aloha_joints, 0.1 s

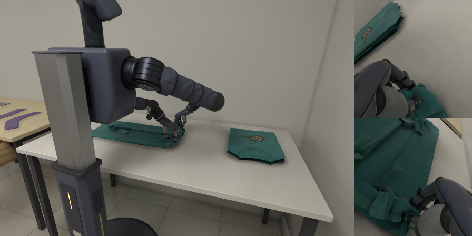R joints 59 39 -76 74 105 -63 -72, 538 -161 42, -1 1 -100, -7 100 1, 2, tips 17 43 122, 21 60 125, 4 60 125, -13 55 122, -28 56 109. L joints 55 6 -93 98 43 -52 19, 344 -182 39, 0 -2 -100, -19 98 -2, 3, tips 15 -42 122, 19 -59 125, 4 -60 126, -13 -56 122, -27 -55 110. Torso joints 742. Base. Camera -563 -610 539, 86 37 -34, 40 -92 1
[0.954, 0.100, -1.623, 1.705, 0.749, -0.903, 0.324, 0.03, 0.015, -0.042, 0.122, 0.019, -0.059, 0.125, 0.004, -0.060, 0.126, -0.013, -0.056, 0.122, -0.027, -0.055, 0.110, 1.029, 0.688, -1.320, 1.297, 1.836, -1.091, -1.265, 0.02, 0.017, 0.043, 0.122, 0.021, 0.060, 0.125, 0.004, 0.060, 0.125, -0.013, 0.055, 0.122, -0.028, 0.056, 0.109, 0.742, 0.000, 0.000, 0.000]

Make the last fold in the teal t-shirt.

[0.976, 0.157, -1.600, 1.800, 0.761, -0.936, 0.341, 0.00, 0.020, -0.070, 0.107, 0.020, -0.039, 0.117, 0.004, -0.048, 0.121, -0.013, -0.053, 0.121, -0.027, -0.055, 0.110, 1.062, 0.685, -1.325, 1.365, 1.801, -1.090, -1.169, 0.00, 0.020, 0.071, 0.107, 0.020, 0.040, 0.117, 0.005, 0.049, 0.121, -0.013, 0.055, 0.122, -0.028, 0.056, 0.109, 0.742, 0.000, 0.000, 0.000]
